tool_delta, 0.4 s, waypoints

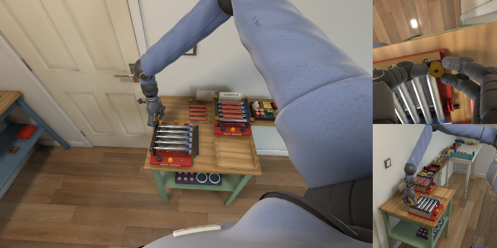R -173 767 642, 1 100 1, 31 -1 95, 21, tips 0 -22 159, 15 21 161, -15 21 160. Base. Head -19 51. Camera 869, 0 78 63, 100 0 0

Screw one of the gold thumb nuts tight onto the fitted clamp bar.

R499501500500500500496t500503500i500497500m500497500 B500500500
